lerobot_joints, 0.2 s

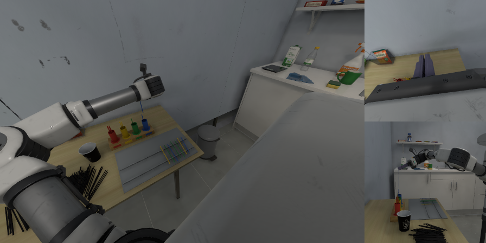R joints -24 108 81 111 134 86 93, 811 -261 293, 90 -5 -43, -5 -100 0, 3. Torso joints 519. Base. Camera 234 -56 571, 58 -50 -64, -66 -75 0
{"j1.pos": -24.3, "j2.pos": 108.4, "j3.pos": 81.3, "j4.pos": 110.6, "j5.pos": 134.0, "j6.pos": 85.8, "j7.pos": 93.4, "grip.pos": 3, "t1.pos": 519.2, "forward.pos": 0.0, "left.pos": 0.0, "turn_left.pos": 0.0}

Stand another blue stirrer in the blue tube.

{"j1.pos": -24.4, "j2.pos": 107.3, "j3.pos": 83.2, "j4.pos": 111.6, "j5.pos": 135.8, "j6.pos": 85.4, "j7.pos": 91.9, "grip.pos": 0, "t1.pos": 519.1, "forward.pos": -0.1, "left.pos": 0.1, "turn_left.pos": 0.0}
